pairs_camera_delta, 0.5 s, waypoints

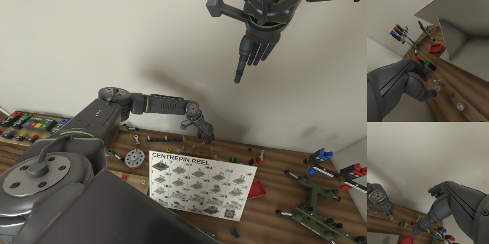R 147 -131 338, 0 64 77, 47 -68 57, 81, tips 13 -10 103, 18 89 104, 3 90 105, -11 90 102, -24 88 86. L 108 90 702, 0 64 77, -91 -32 27, 29, tips 13 -19 104, 20 -60 105, 5 -60 105, -9 -34 56, -18 -33 50. Base. Head 28 50. Camera 1586, 0 -64 -77

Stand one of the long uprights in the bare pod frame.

R: position x=+1 y=+0 z=+0 rotation rx=+0.1 ry=-0.1 rz=+0.1 | L: position x=-1 y=+29 z=+37 rotation rx=+0.0 ry=-0.1 rz=+0.0 grip=+1 thumb thumb_x=+0 thumb_y=+0 thumb_z=+0 index index_x=+0 index_y=+0 index_z=+0 middle middle_x=+0 middle_y=+0 middle_z=+0 ring ring_x=+0 ring_y=+0 ring_z=-1 little little_x=+0 little_y=+0 little_z=+0 | base forward=+0 left=+0 turn_left=+0.0
